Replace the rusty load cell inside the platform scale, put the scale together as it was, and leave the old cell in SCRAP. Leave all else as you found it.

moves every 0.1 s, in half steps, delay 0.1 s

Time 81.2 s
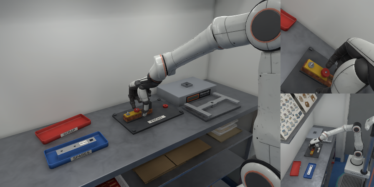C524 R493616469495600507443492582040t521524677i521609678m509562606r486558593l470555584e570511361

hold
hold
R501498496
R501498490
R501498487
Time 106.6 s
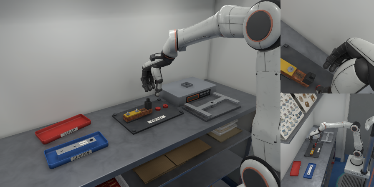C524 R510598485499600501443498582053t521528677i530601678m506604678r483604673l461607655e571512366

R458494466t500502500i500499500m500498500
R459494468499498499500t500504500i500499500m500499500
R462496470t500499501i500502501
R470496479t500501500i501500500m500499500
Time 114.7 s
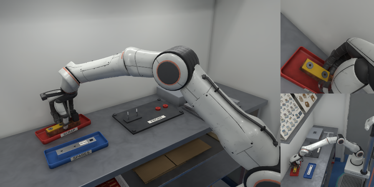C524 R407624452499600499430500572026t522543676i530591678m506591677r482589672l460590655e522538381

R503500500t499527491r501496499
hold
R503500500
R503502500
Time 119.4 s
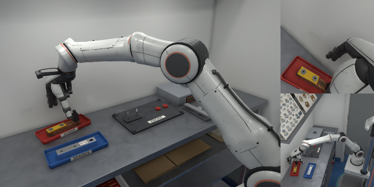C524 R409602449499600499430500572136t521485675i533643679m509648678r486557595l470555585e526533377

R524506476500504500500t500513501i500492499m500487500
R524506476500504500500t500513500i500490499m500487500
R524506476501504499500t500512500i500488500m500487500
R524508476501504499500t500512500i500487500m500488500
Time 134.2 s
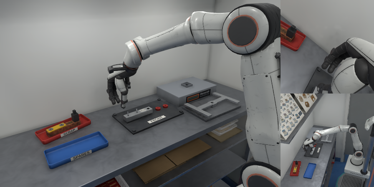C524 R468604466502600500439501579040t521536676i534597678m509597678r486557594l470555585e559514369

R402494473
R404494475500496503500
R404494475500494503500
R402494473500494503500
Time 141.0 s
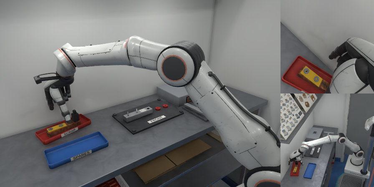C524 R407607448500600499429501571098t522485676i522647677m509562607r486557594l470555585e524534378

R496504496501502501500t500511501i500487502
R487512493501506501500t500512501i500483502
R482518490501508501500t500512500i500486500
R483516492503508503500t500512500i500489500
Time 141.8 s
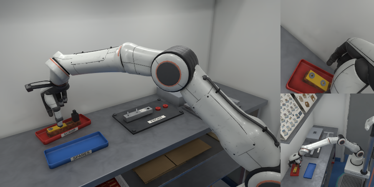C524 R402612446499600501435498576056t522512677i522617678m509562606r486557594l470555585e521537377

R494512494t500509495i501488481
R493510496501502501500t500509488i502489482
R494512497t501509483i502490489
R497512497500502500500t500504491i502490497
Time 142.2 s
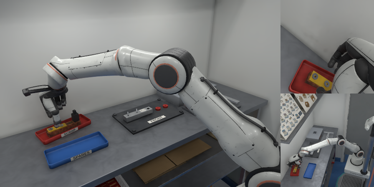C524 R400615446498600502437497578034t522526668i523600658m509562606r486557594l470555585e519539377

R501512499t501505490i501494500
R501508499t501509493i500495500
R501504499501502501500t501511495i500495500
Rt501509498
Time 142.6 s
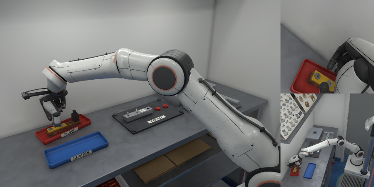C524 R399618446498600502438497578020t523535655i524592657m509562606r486557594l470555585e518540377

Rt501506500
Rt501502500
Rt500501500
Rt500502500
Rt500501499i500497499m500500499r500500498l500500499
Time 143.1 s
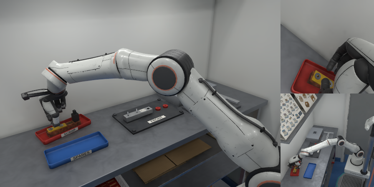C524 R399618445498600503438497579011t524543655i525589657m509562606r486557594l470555585e518540377

Ri500499500r500500499
Rt500501500m500501500
Ri500501500m500500501r500500501l500500501
Rm500500501
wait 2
R491502489
R482504482499498499500
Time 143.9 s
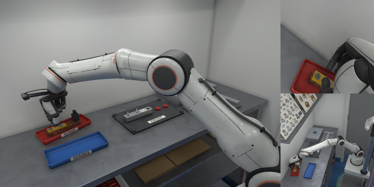C524 R399618445498600503438497579009t524544655i525589657m509561605r486557594l470555585e518540377

R487502484
hold
hold
hold
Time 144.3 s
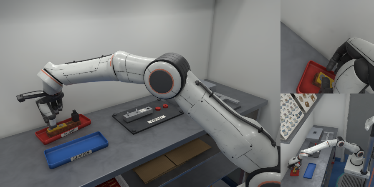C524 R396619443499600502438498578009t524544655i525589657m509561605r486557594l470555585e516542376

hold
R500500500500500503500
R500502500
R501504501
R503506500
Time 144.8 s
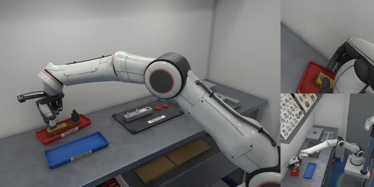C524 R396620443497600502438497578009t524544655i525589657m509561605r486557594l470555585e516542376

R501508499
R503506497
R504506499
R503506500
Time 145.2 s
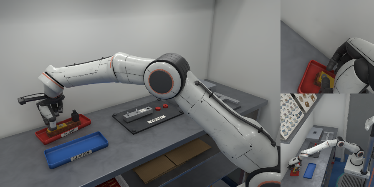C524 R396622443497600502438497578009t524544655i525589657m509561605r486557594l470555585e516542376

R503506500
R501506499
R501506499
R501506499
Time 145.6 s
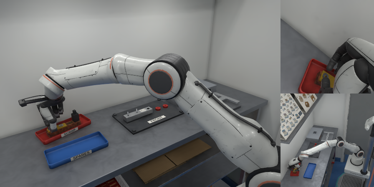C524 R396624443497600502438497578009t524544655i525589657m509561605r486557594l470555585e516542377

R503504500
R503500500
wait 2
R501498499
R501500499
hold
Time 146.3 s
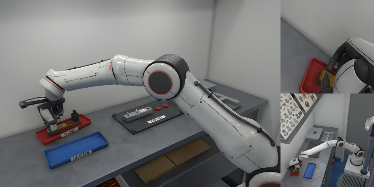C524 R396625443497600502438497578009t524544655i525589657m509561605r486557594l470555585e515543377

R503502500
hold
hold
hold
hold
Rt500500501
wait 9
Rt500504501i500495500
Rt500504500
Rt500504500i501495500
R504500499t500503500i500500499
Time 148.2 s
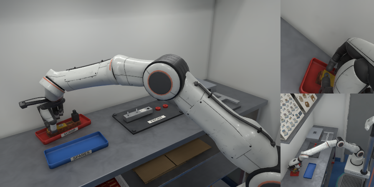C524 R396625443497600502438497578005t524548655i525587657m509561605r486557594l470555585e515543377

hold
R503502497t500502500
Rt500503500
Rt500498500i500499500
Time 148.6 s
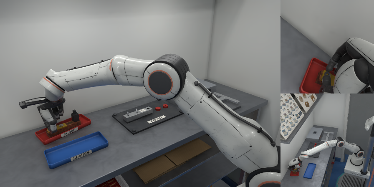C524 R396626443497600502438497578002t524551654i525586656m509562605r486557594l470555585e515543377

R503500500t500500499i500497499m500500498r500500498l501500498
Rt501501499i501496498m500499495r500500496l501501496
Rr500500496
Rm500500495r500500496l501501496
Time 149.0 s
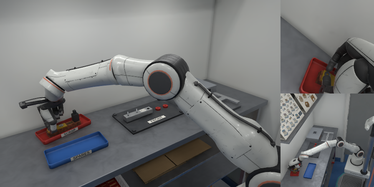C524 R396626443497600502438497578002t524550653i525586656m509561603r486557592l470556583e515543377

Ri500497499m500500495r500500496l501501496
Rr499500496
Rm500500496r499501496l500500497
R501496499m500501496r500501496l500500497
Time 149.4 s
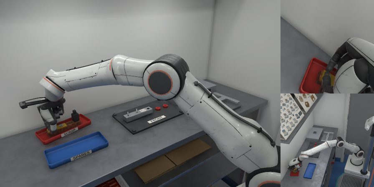C524 R396626443497600502438497578001t525550654i525586656m509561596r486557586l470557578e515543377

R501494499
R503494497m500502498r500502498l500501498
R506492497i500498500r499502499
R507494496t499501500i500499500m500500501r499501501l500500501
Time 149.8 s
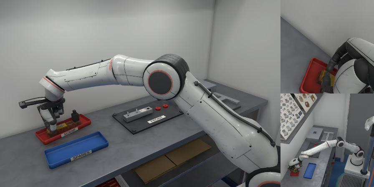C524 R396625443497600502438497578002t525550654i525585656m509563592r486559582l470558575e515543377

R507496493m500499503r500500502l501500502
Ri501498499r500500502l501499502
R504500496t500502499i500498499m500500502r500500502l501500502
R504500499m500500502
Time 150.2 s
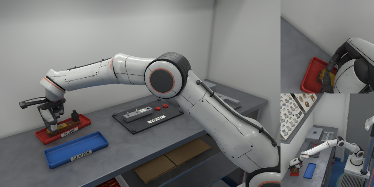C524 R397625442497600502438497578002t524550654i526585656m509562595r486559585l470557577e516541376

R503500500
R503500500
hold
hold
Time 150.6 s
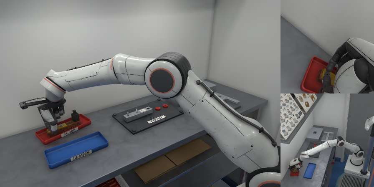C524 R397625442497600502438497578002t524550654i525585656m509562596r486559586l470558578e516541376

R501498499
R501496499
R503494500
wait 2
R503496500
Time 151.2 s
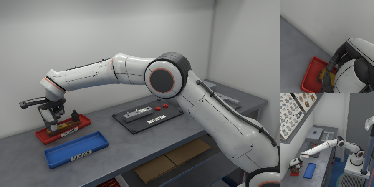C524 R397625442497600502438497578002t524550654i525585656m509562596r486559586l470558578e516541376

R503498500
R504500499
hold
R503500500
hold
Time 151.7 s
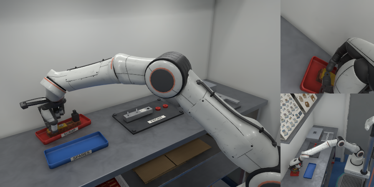C524 R397625442497600502438497578002t524550654i525585656m509562596r486559586l470558578e517541376

hold
Ri500499500
Rt500501500
Rt500499500i500501500
Rt500498500i500502500
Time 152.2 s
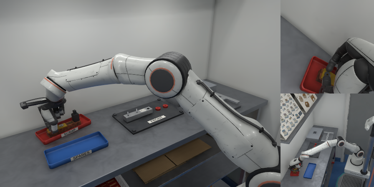C524 R397625442497600502438497578002t524550654i525585656m509562596r486559586l470558578e516541376

Rt500497500i500503500
Rt500497500
Ri499503500
Rt500498500
Ri499502501
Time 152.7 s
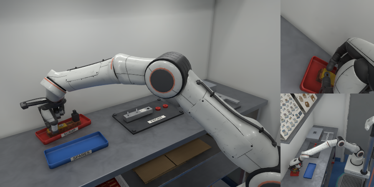C524 R397626442497600502438497578006t524547654i525587656m509562597r486559586l470558578e516541376

hold
R501494499
R501482499
R506466503
R525458520i500499500m500500504r500500503l500499502
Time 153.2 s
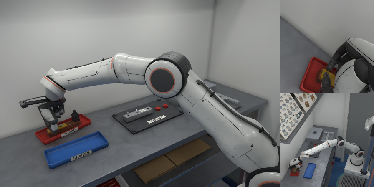C524 R397624442497600502438497578009t524546654i525590657m509562597r486559586l470558578e517541376

R545458540500498500500t500499501m500500506r500498505l501498504
R554468548m500500506r500497505l501498504
R547478541501498499500r500498504l501499503
R530490524501498499500m500500503r500500503l500500503
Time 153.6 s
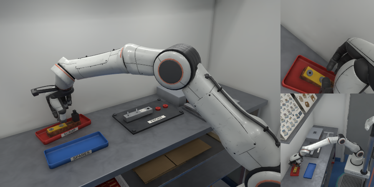C524 R406616450497600502437497577009t524545655i525589657m509562603r486557591l470555582e522536378

hold
R503498500t501500500
hold
R501500499
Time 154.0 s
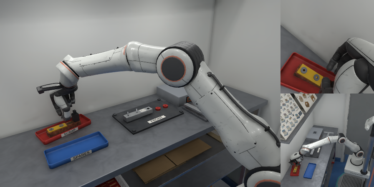C524 R408616452498600502436497577009t524545655i525589657m509562605r486557593l470555584e524535378

R493512490
R484522484500498500500
R487516487
R497504494
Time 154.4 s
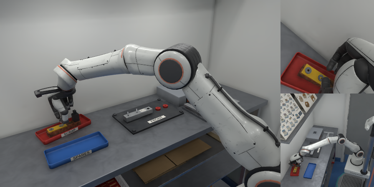C524 R406619450498600502435497576009t525545655i525589657m509562605r486557593l470555584e522536378

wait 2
R503498500
hold
R503502500499500501500
R503504500
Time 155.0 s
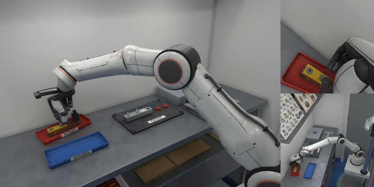C524 R406620450498600502435497576009t525545655i525589657m509562605r486557593l470555584e522537378

R503506500
R501506499
R501508499
R503508500
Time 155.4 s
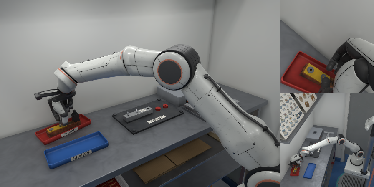C524 R405621450498600502435497576009t525545655i525589657m509562605r486557593l470555584e522537378

R503508500
R503508500
R501508499
R501506499
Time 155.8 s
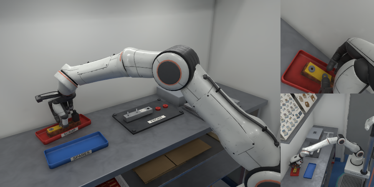C524 R405624450498600502435497576009t525545655i525589657m509562605r486557593l470555584e522537379

R504506499
R504504499
hold
R501500499
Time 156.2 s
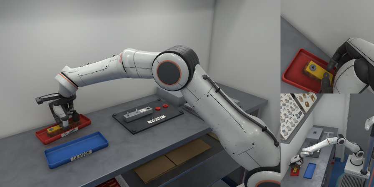C524 R406625450498600502435497576009t525545655i525589657m509562605r486557593l470555584e521538379

hold
hold
Rl501500501
hold
hold
R503500500
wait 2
Rt499500500
R503502500
hold
R503500500
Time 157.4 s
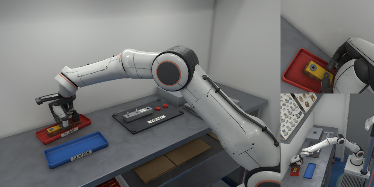C524 R405625450498600502435497576009t524545654i525589657m509562605r486557593l470555585e521538379

Rt500499500
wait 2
Rt500499501l499500500
hold
R503500500
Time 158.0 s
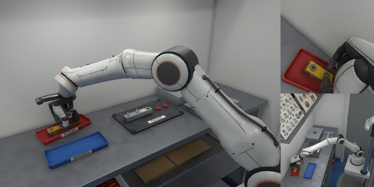C524 R405626450498600502435497576009t524545654i525589657m509562605r486557593l469555585e521538379

Rt501499501l501500500
hold
hold
Rt500504501i501495500
hold
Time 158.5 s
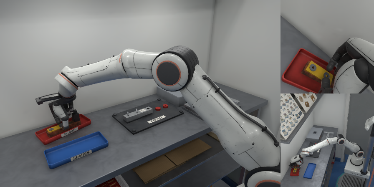C524 R405626450498600502435497576009t524545654i525589657m509562605r486557593l470555585e521538379

Rt500504500i501495500
Rt500503500i500500499
hold
Rt500502500
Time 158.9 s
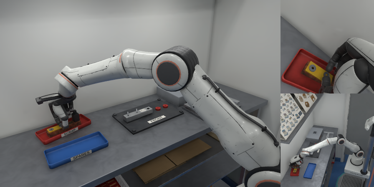C524 R405625451498600502435497576003t524549654i526585657m509562605r486557593l470555585e521538379

Rt500503500
hold
Rt500499500i500498500l500500499
Rt500501499i500496499m500500496r500500496l500500497
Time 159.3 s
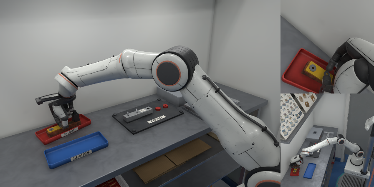C524 R405625450498600502435497576001t524552654i525587656m509562605r486557593l470555585e521538379

Rm500499495l501500496
Rm500500495r500500496l501501496
Rm500500495r500500496l501501496
Rm500500496r500500496
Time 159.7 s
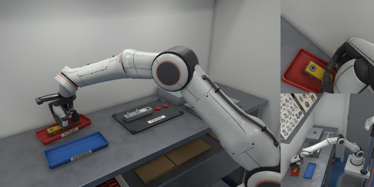C524 R405626450498600502435497576001t524551654i525586656m509561600r486557589l470556581e521538379

Rm500500496r500501496l500501497
R503496500m500500496r500501496l500501497
R501494499
R504494499m500501497r499502498l500501498
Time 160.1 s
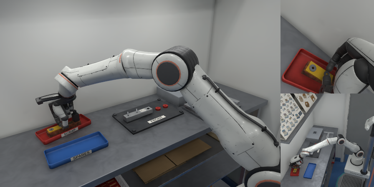C524 R405626450498600502435497576001t524551654i525586656m509562595r486558584l470557576e521538379

R507492499t500501500i500498499m500501500l500501500
R511494497m500501502r499501501l500500501
R513496496m500500503r500500502l501499502
R511498497r500500502l501499502
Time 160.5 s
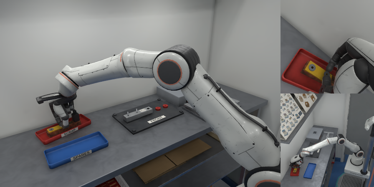C524 R406625450498600502435497576002t524551654i525585656m509563593r486559583l469558575e522537379

R507500499
Rm500500501r500500501
R503502500t501502499
R503502500t501503499i501497499m500500499r500500499l500500499
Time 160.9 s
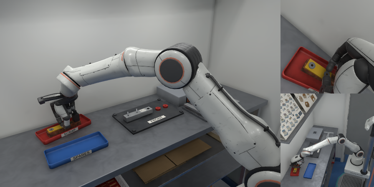C524 R407625450498600502435497576002t524551654i525585656m509562595r486559585l470557577e523536378

Rr500501498
R503502497m500501497r500501497l500501498
Ri500497499
Rl501501498
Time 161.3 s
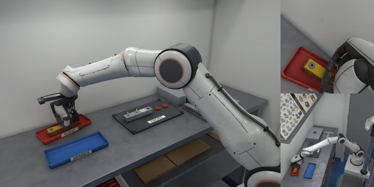C524 R407625450498600502435497576002t524551655i526585656m509563594r486559583l469558576e523536378

Rm500500499r499501499
R501502499501502499500
R501502499503502497500
R500502497503500497500
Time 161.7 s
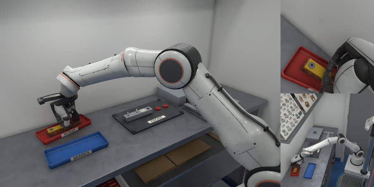C524 R408625450498600502435497576002t524551655i525585657m509563592r486560582l469559574e522536378

R501500496504500496500
hold
hold
hold
